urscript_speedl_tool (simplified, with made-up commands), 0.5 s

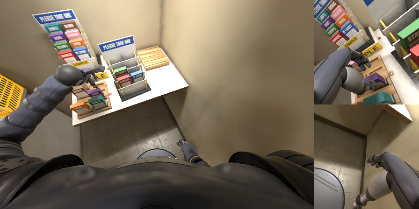R 141 685 59, -11 99 -6, -9 5 99, 96, tips 15 -12 123, 21 106 124, 4 106 125, -13 107 122, -28 104 102. L -344 447 394, -4 99 12, 43 13 -90, 33, tips 15 -23 124, 24 -70 126, 6 -70 125, -10 -41 65, -22 -40 58. Base. Camera 1436, 0 87 50, 100 0 0

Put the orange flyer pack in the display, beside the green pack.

right: speedl(in_tool([0.000, 0.000, 0.000, 0.00, 0.00, 0.00]), a=5)
right: rq_move(0)
right: set_thumb([0.000, 0.000, 0.000])
right: set_index([0.000, 0.000, 0.000])
right: set_middle([0.000, 0.000, 0.000])
right: set_ring([0.000, 0.000, 0.000])
right: set_little([0.000, 0.000, 0.000])
left: speedl(in_tool([-0.207, 0.054, 0.070, 0.04, -0.01, 0.07]), a=5)
left: rq_move(154)
left: set_thumb([0.000, 0.004, 0.000])
left: set_index([0.000, -0.003, 0.000])
left: set_middle([0.000, -0.003, 0.000])
left: set_ring([0.000, 0.002, 0.000])
left: set_little([0.001, 0.002, 0.003])
set_base([0.000, 0.000, 0.000])
